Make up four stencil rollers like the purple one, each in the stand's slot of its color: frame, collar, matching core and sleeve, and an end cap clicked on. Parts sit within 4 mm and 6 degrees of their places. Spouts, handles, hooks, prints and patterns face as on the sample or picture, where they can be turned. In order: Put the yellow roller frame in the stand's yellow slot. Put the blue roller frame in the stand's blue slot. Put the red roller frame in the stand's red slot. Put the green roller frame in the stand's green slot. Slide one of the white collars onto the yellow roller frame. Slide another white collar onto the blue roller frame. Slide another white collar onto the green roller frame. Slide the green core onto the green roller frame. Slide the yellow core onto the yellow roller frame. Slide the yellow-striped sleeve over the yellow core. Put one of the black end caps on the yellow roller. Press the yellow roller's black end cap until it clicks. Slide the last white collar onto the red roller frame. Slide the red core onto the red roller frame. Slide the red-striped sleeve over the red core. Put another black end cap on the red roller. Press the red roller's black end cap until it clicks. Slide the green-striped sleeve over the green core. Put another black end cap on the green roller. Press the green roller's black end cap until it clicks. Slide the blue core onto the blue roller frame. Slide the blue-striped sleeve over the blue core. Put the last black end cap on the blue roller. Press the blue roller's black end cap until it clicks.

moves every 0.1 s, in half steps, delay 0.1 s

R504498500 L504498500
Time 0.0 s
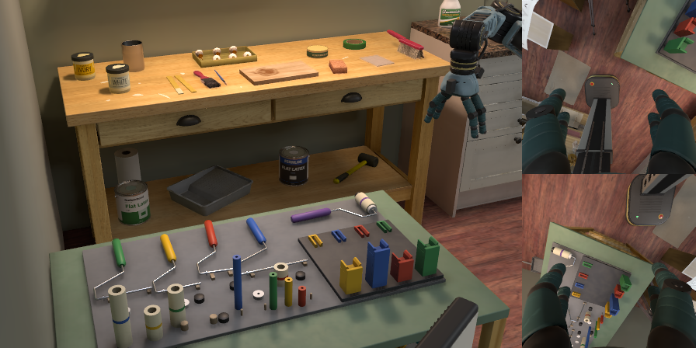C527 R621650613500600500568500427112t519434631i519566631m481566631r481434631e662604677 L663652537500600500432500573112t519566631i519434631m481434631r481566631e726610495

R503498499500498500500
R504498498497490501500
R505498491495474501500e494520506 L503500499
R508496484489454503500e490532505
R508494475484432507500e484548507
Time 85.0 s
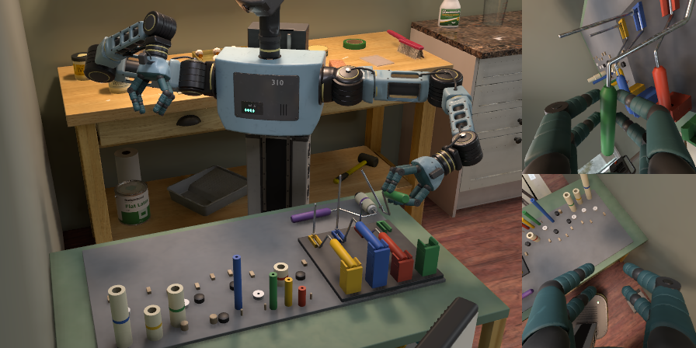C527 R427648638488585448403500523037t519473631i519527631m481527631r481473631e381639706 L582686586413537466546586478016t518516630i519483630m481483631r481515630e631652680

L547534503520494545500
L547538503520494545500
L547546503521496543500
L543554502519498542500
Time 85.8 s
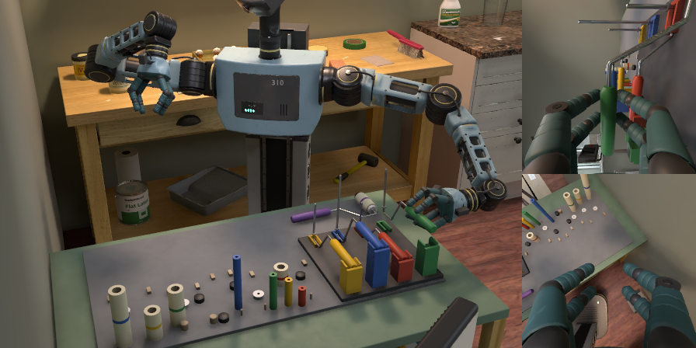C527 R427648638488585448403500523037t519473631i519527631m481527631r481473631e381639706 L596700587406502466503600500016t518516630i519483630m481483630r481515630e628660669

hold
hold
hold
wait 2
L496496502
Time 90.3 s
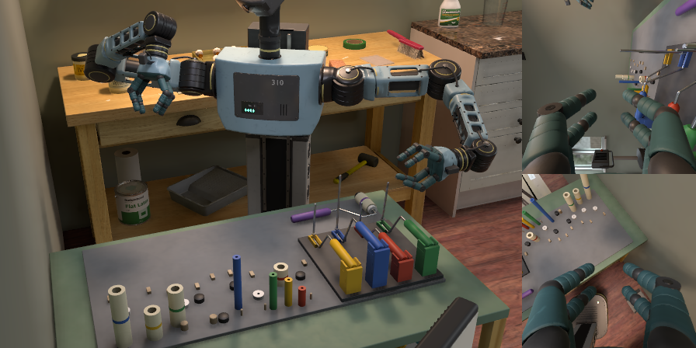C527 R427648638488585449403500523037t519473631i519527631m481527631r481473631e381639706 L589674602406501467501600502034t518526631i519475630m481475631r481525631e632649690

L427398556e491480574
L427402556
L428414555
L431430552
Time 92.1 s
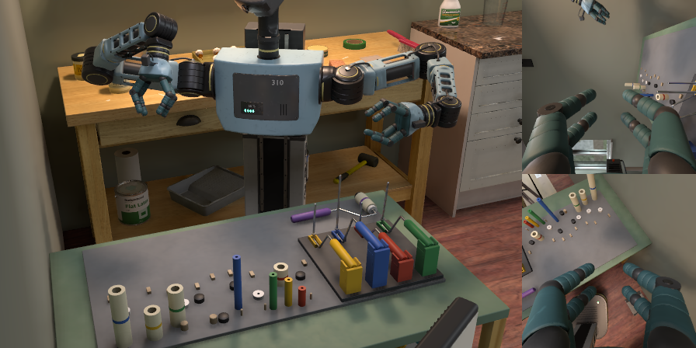C527 R430648633491585448401500517037t519473631i519527631m481527631r481473631e380639699 L573654621408501462500600502034t518526631i519475630m481475631r481525631e627642717

B502484563
B502482570
B502481575
B502480578
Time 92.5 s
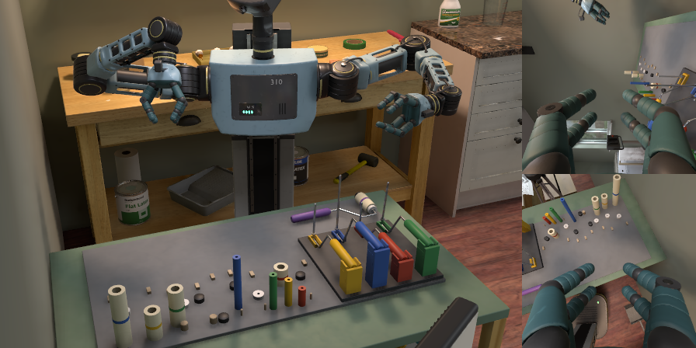C527 R441648620501585447400500499037t519473631i519527631m481527631r481473631e379639675 L583654634416501445500600502034t518526631i519475630m481475631r481525631e619642739

B502480579
B502481578
B503482575
B502483570
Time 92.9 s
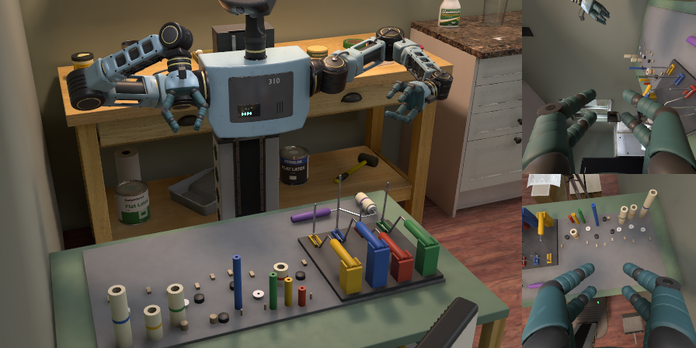C527 R457648608513585449403500476037t519473631i519527631m481527631r481473631e384639647 L592654654431501427500600502034t518526631i519475630m481475631r481525631e603642765

B502484563
B501486555
B501488545
B501491534
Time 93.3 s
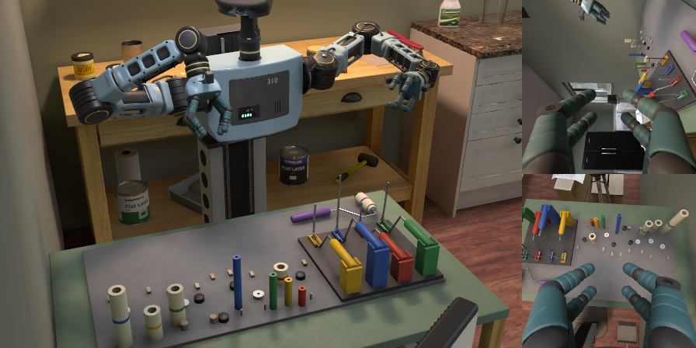C527 R472648600522585452409500457037t519473631i519527631m481527631r481473631e394639624 L596654671447501416499600502034t518526631i519475630m481475631r481525631e586642782

B501495522
B500498511
L501500503
hold
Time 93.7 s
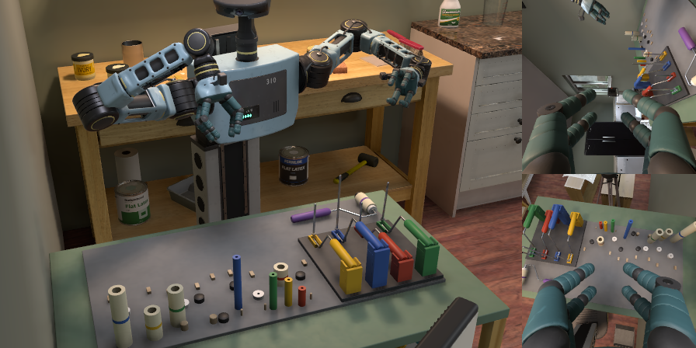C527 R479649598526585454413500451037t519473631i519527631m481527631r481473631e398639616 L597654678453501412499600502034t518526631i519475630m481475631r481525631e578642788

hold
hold
hold
R499504502 L499504502
R499516502e500516500 L499516502e500516500
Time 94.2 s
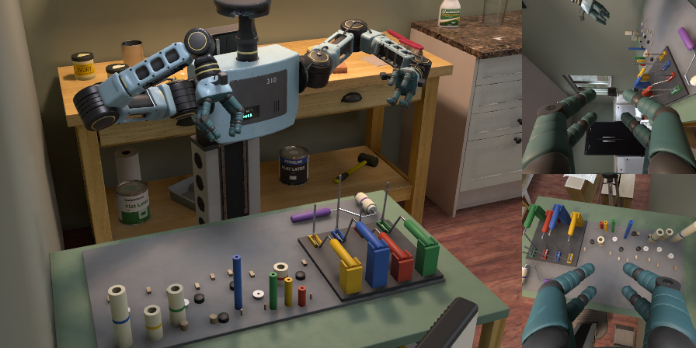C527 R479648598526585454413500451037t519473631i519527631m481527631r481473631e398639617 L597654678453501412499600502034t518526631i519475630m481475631r481525631e578642788

R499532502e500532500 L499530502e500534500
R497548501e500548500 L497546501e500548500
R497560501e497556501 L497560501e501552498
R497560501e497556501 L497560501e501552498
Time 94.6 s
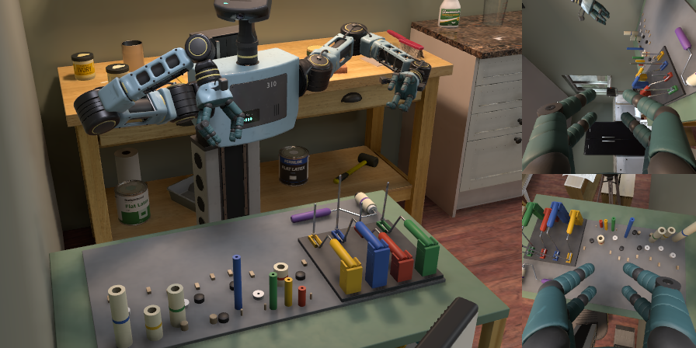C527 R479653598526585454413500451037t519473631i519527631m481527631r481473631e398644617 L597658678453501412499600501034t518526631i519475630m481475631r481525631e578647788

R499556502e497554501 L499558502e501552498
R499556502e499554502 L499556502e500554500
R498556503e500556500 L499554502e500556500
R497554501e500556500 L497554501e500556500
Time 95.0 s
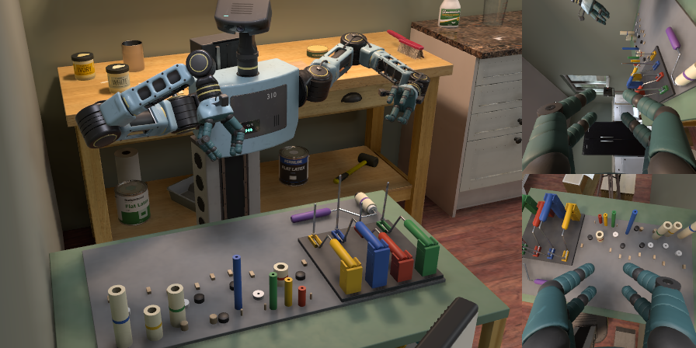C527 R479663598526585454413500451037t519473631i519527631m481527631r481473631e398653617 L597668678453501412499600501034t518526631i519475630m481475631r481525631e579655788

R497552501e500554500 L497552501e500554500
R497552501e500554500 L497550501e500554500
R499552502e500554500 L499550502e500554500
R499554502e500556500 L499554502e500556500
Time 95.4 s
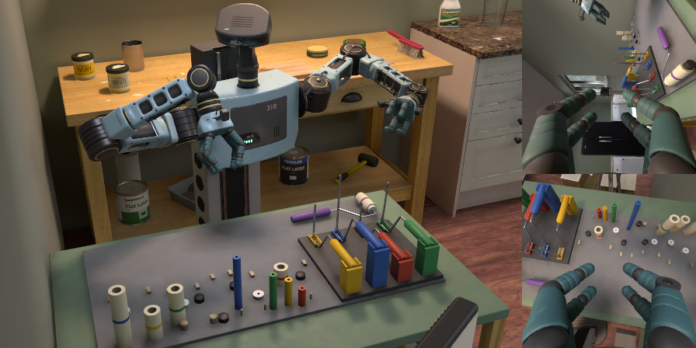C527 R479672598526585454413500451037t519473631i519527631m481527631r481473631e398662617 L597677678453501412499600501034t518526631i519475630m481475631r481525631e579664788

R499556502e500558500 L499556502e500558500
R499550502e503556499 L499552502e499558502
R497540501e504548498 L499540502e497552501
Le500536500
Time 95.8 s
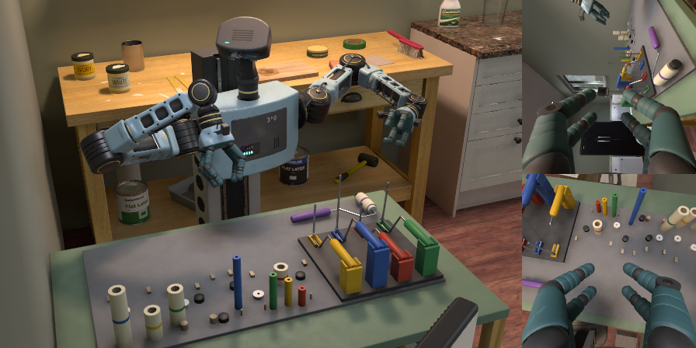C527 R479681598526585454413500451037t519473631i519527631m481527631r481473631e398671617 L597686678453501412499600501034t518526631i519475630m481475631r481525631e579674788

hold
R499502502
hold
hold
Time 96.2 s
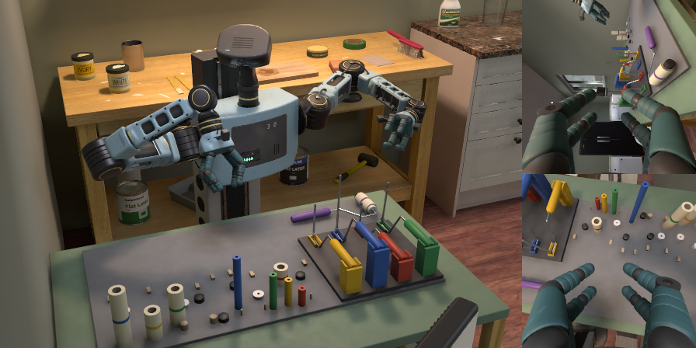C527 R479684598526585454413500451037t519473631i519527631m481527631r481473631e398675617 L597689678453501412499600501034t518526631i519475630m481475631r481525631e578678788

R489492491498502499500
R478486478494504499500
R456494453489508496500 L497500501
R436510429483510494500
